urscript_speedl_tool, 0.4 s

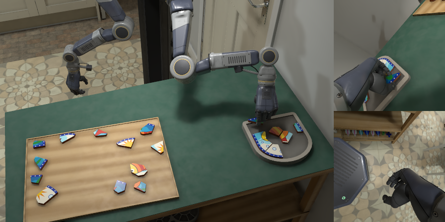R -454 1440 1500, 27 83 50, -40 56 -72, 32, tips 15 23 124, 21 70 125, 4 70 125, -12 70 122, -28 73 109. L 319 1108 974, -1 100 0, 5 0 100, 11, tips 15 -29 124, 16 -65 125, 7 -44 66, -10 -42 59, -21 -41 53. Base. Camera 1984, -1 74 68, 100 2 0

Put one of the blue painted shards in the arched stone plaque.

speedl(in_tool([0.000, 0.000, 0.000, 0.00, 0.00, 0.00]), a=5) # right
rq_move(171) # right
set_thumb([0.000, 0.000, 0.000]) # right
set_index([0.000, 0.000, 0.000]) # right
set_middle([0.000, 0.000, 0.000]) # right
set_ring([0.000, 0.000, 0.000]) # right
set_little([0.000, 0.000, 0.000]) # right
speedl(in_tool([0.004, 0.000, 0.000, 0.00, 0.00, 0.00]), a=5) # left
rq_move(255) # left
set_thumb([0.000, 0.000, 0.000]) # left
set_index([0.000, 0.000, 0.000]) # left
set_middle([0.000, 0.000, 0.000]) # left
set_ring([0.000, 0.000, 0.000]) # left
set_little([0.000, 0.000, 0.000]) # left
set_base([0.000, 0.000, 0.000])
